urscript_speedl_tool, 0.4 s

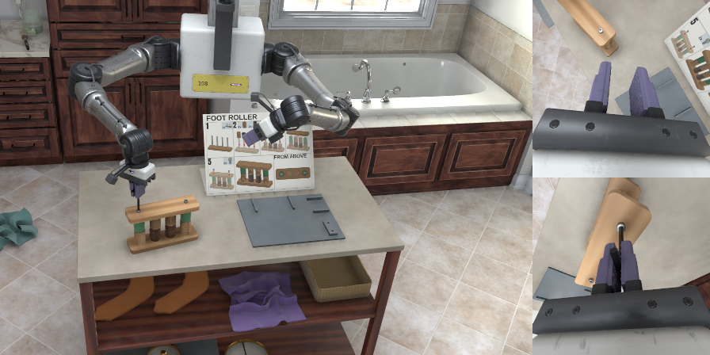R -303 1065 1518, -1 100 1, -90 -1 44, 5. L 30 900 1610, -71 68 18, 41 19 89, 26. Base. Camera 1281, 5 54 84, 100 -9 0

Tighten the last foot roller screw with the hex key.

speedl(in_tool([0.000, 0.000, 0.000, 0.00, -0.01, 0.91]), a=5) # right
rq_move(255) # right
speedl(in_tool([0.000, 0.000, 0.000, 0.00, 0.00, 0.00]), a=5) # left
rq_move(185) # left
set_base([0.000, 0.000, 0.000])
